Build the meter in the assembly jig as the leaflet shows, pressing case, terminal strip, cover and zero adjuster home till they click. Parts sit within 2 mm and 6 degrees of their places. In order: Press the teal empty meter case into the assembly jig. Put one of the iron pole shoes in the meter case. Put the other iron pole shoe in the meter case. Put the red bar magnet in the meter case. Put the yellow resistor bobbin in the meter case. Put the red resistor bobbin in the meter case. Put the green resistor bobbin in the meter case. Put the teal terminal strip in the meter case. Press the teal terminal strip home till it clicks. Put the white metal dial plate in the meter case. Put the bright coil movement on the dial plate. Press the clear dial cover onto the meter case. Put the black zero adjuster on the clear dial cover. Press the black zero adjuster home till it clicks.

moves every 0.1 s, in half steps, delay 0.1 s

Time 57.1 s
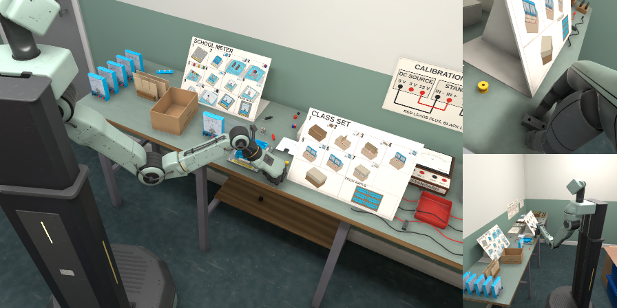C543 R550782518510597524591500459013t519533649i520579650m508553590r487549580e434755498

Rt500503500
Rt500507500i500497501
hold
Rt500506500i500496500
Rt500505500i501494500
Rt500505500i501494500
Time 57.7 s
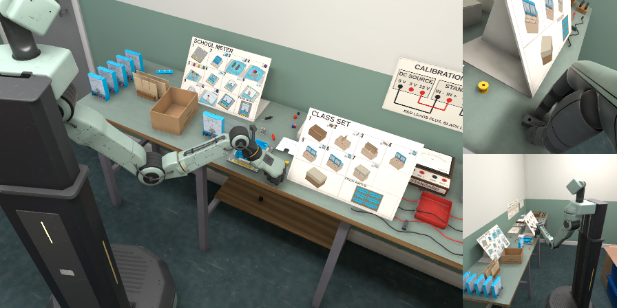C543 R550782518510597524591500459005t520540649i521575650m508552590r487549580e434755498

Rt500506500i501494500
Rt500503499i500497499
Rt500508497i501492497m500500498r500500498
Rt501512496i502488496m500499496r500500496
Rt501514495i502487495
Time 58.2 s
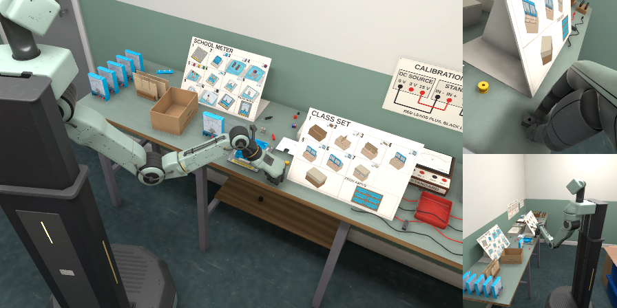C543 R550782518510597524591500459000t519542649i521571650m508553589r487549579e434755498

Ri502487496m500500496r500500496
Rm500500496r500500497
Rm500500496r500500497
Rt502513496m500500496r500501497
R499496502
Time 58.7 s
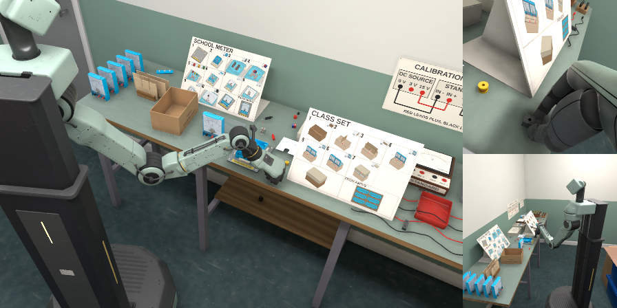C543 R550782518510597524591500459000t519543648i521571650m508552582r487549573e434755498

R496478505m500500496r500501497
R494458513
R486450536501502498500m500501497r500501497
R475452560501504498500
R463458573500504500500
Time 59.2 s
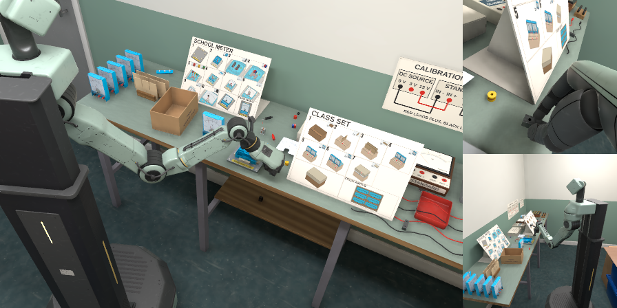C543 R547773524512596524591499458000t519543648i521571650m508553577r486551569e435754501

R454464577499504502500m500501499r500501499
R446474574499504502500
R441482573
R437492572499502502500
R438502568499504502500
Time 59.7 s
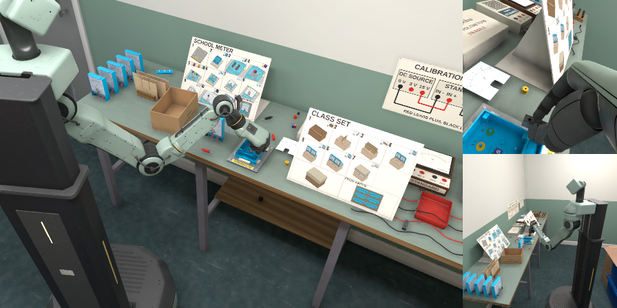C543 R533765544513596523589499455000t519543648i521571650m508554576r486552567e430755511

R453524551
R473542532
R488542513501500502500
R497532503
R500518500
